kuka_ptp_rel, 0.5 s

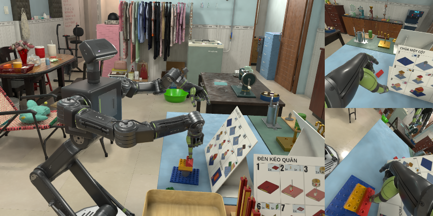R joints 85 12 -81 60 111 -75 -60, 532 27 100, 2 -3 -100, -23 97 -3, 57, tips 13 -4 124, 14 94 125, 7 43 74, -10 40 66, -21 39 60. L joints 57 68 -32 126 51 -88 106, 497 311 250, 50 -41 -76, -64 -77 -1, 53, tips 15 0 125, 15 -94 125, 6 -43 74, -10 -40 66, -21 -39 59. Torso joints 345. Base. Camera 850 -1145 739, -35 88 -33, 92 38 3

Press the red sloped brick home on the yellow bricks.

R: PTP_REL {A1 0.46, A2 0.33, A3 0.31, A4 0.13, A5 0.16, A6 -0.61, A7 0.11}
R: GRIP(39.3)
R: SET_thumb({thumb_x 2.1, thumb_y 4.5, thumb_z 1.0})
L: PTP_REL {A1 -0.06, A2 0.13, A3 0.07, A4 0.06, A5 0.08, A6 0.08, A7 0.02}
L: GRIP(53.1)
